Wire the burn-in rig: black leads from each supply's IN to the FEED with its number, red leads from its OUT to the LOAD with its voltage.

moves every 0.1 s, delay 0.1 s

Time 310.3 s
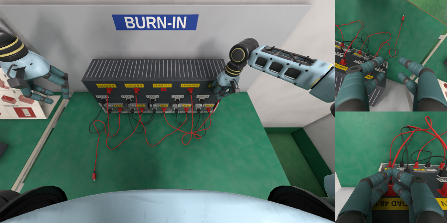C557 R564615351497600503400498495000t519498629i519507631m481509631r481488631e608551287 L415575316500600500409500458028t518522631i519478631m481478631r481522631e377542255 E500557

hold
hold
R499499501 L500512494500491500500t500497499i500505499m500505499r500496499
R499499499i500451438m500450439r500551441 L499525487500481500500t500490497i500516495m500516495r500485495
Rt500527478i500457458m500456459r500545460 L498541479500467500500t500496499i500507498m500507498r500494498
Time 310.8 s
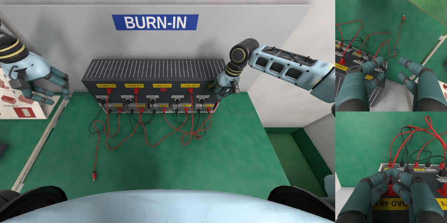C557 R564615350497600503400498495000t519498629i519507631m481509631r481488631e608550286 L415576315500600500411500454025t518521631i519480631m481480631r481521631e376542254 E500557

Rt500504495i500483488m500481488r500521488 L498549473500457500500t500489496i500516494m500516494r500484494
Rt500485501i500509499m500507499r500496499 L497552470500449500500t500504501i500493502m500493502r500506502
R500499499t500482502i500514500m500511500r500493500 L498551470500446499500t500505502r500507503
Rt500484503i500517502m500512501r500493501 L498549471500444499500r500510504
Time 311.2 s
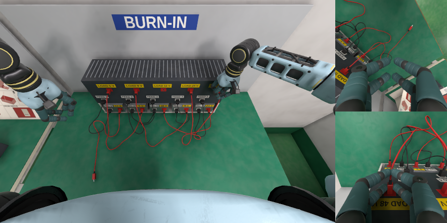C557 R564615350497600503400497496001t519491629i519508629m481511630r481485631e609550285 L414592307499600500442500418010t518515629i519488628m481489628r481512628e375547244 E500557

Rt500493502i500511502m500508501r500494501 L499547472500444499500
Rt500499500i500504501m500503500r500498500 L499545473500444500500i500498501e502508475
Ri500499500m500499500 L499543474500444500500e502507478
Rm500499500r500501500 L499543475499444500500e503508480
